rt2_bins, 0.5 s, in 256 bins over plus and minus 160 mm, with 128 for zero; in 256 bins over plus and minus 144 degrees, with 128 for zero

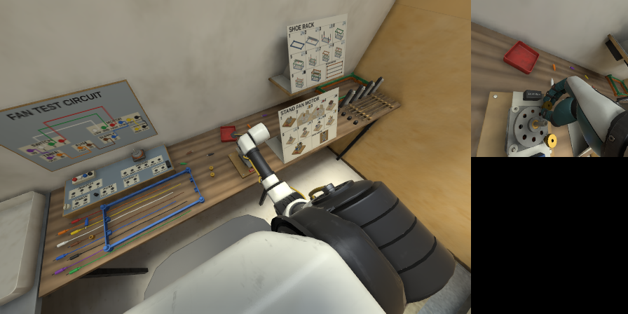R 488 -372 892, -1 0 -100, 87 -50 -1, 13, tips 17 33 124, 24 61 125, 6 61 124, -10 40 60, -21 40 55. Base. Head -29 55. Camera 53 -37 1553, 50 -28 -82, -49 -87 0

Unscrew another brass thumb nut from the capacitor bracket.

0 128 128 129 128 128 140 255 127 124 130 128 130 129 129 131 129 128 129 126 127 129 126 128 128 128 128 128
